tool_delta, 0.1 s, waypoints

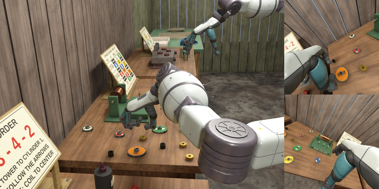R 284 313 1454, 0 100 0, -95 0 32, 119, tips 21 -14 152, 30 130 154, 6 130 155. L -33 524 1042, -4 100 0, 100 4 0, 24, tips 24 -27 133, 25 -89 135, 8 -55 92. Camera 1483, -1 34 94, 100 4 0

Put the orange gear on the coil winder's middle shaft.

R500500501500500500500 L509492546501500501501t500500500i500499500m500500500
